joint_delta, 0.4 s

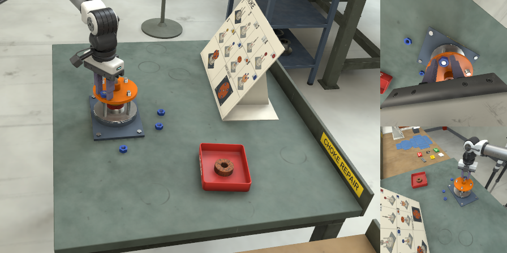R joints -39 100 88 119 80 87 -109, 633 -154 121, 0 0 -100, -48 88 0, 31. Torso joints 661. Base. Camera 323 -1219 896, 39 68 -62, 90 -43 10

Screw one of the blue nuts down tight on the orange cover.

R500521511501488481196469 B500500500
